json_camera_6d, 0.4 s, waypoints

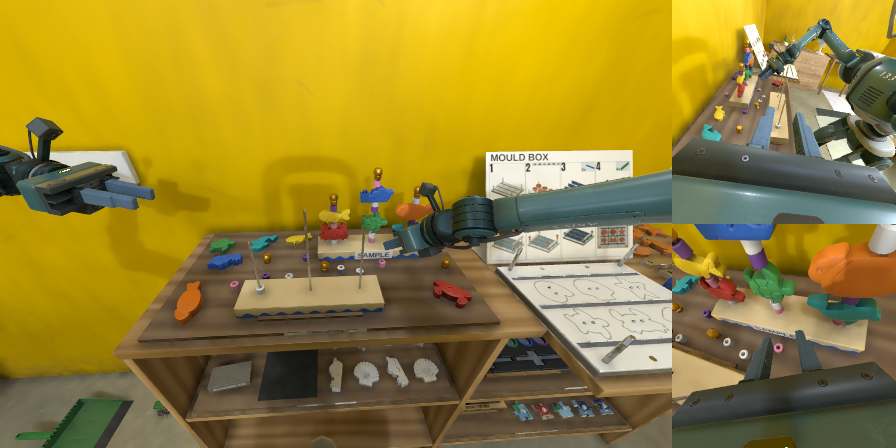R 144 46 547, -37 25 89, 87 -24 43, 32. L -340 -45 384, 98 19 8, -3 52 -86, 27. Base. Camera 410, 0 -86 -52
{"right": {"position": [0.144, 0.046, 0.547], "rotation": [-0.328, -0.936, 0.130, 0.869, -0.245, 0.431], "gripper": 0.032}, "left": {"position": [-0.340, -0.045, 0.384], "rotation": [0.204, -0.835, -0.511, -0.035, 0.515, -0.856], "gripper": 0.027}, "base": [0.000, 0.000, 0.000]}

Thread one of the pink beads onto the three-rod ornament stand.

{"right": {"position": [0.122, 0.057, 0.562], "rotation": [-0.275, -0.949, 0.151, 0.918, -0.213, 0.333], "gripper": 0.032}, "left": {"position": [-0.357, -0.073, 0.390], "rotation": [0.152, -0.841, -0.520, -0.056, 0.518, -0.854], "gripper": 0.027}, "base": [0.000, 0.000, 0.000]}
